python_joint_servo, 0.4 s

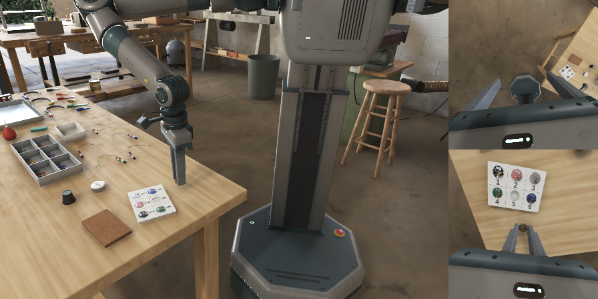R joints 75 75 -119 130 56 -61 118, 343 -402 37, -1 1 -100, -81 -59 0, 25. L joints 112 3 -86 68 -72 103 -112, 625 -61 515, 0 0 -100, 0 -100 0, 128. Torso joints 746. Camera 1065 -150 528, -87 -14 -47, -17 99 1
right.servo_j([1.304, 1.314, -2.083, 2.264, 0.973, -1.056, 2.065])
right.gripper.move(0.025)
left.servo_j([1.950, 0.057, -1.499, 1.191, -1.249, 1.790, -1.957])
left.gripper.move(0.128)
torso.move(0.746)

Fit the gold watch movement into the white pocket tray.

right.servo_j([1.382, 1.270, -2.088, 2.046, 1.152, -0.996, 1.854])
right.gripper.move(0.020)
left.servo_j([1.950, 0.058, -1.498, 1.193, -1.249, 1.790, -1.956])
